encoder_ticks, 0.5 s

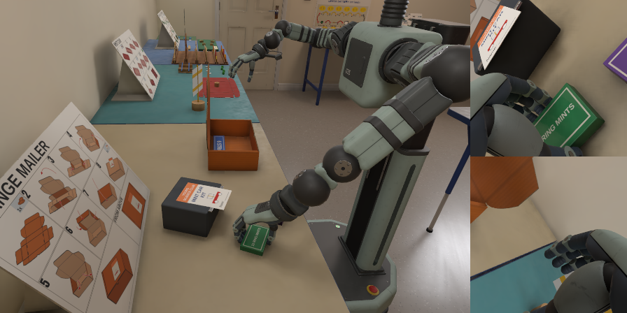R joints 150 100 39 129 48 9 -85, 449 -310 976, 28 13 -95, 88 37 30, 70, tips 12 -2 104, 18 80 105, 3 81 105, -11 81 103. L joints 124 63 8 90 0 -13 -83, 489 426 812, 0 0 -100, -90 44 0, 47, tips 13 -10 105, 18 -69 105, 3 -70 105, -10 -70 102. Torso joints 718. Base. Camera 608 929 1318, -10 -86 -50, -99 10 4
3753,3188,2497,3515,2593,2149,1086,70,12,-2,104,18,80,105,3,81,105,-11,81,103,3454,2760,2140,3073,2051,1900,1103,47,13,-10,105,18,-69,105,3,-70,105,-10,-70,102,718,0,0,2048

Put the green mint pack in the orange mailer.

3753,3189,2498,3516,2594,2149,1085,70,12,-2,105,18,81,105,3,81,105,-11,81,103,3698,2756,2048,3147,2169,1856,1112,32,13,-31,101,17,-57,103,3,-63,104,-10,-67,102,718,0,0,2048
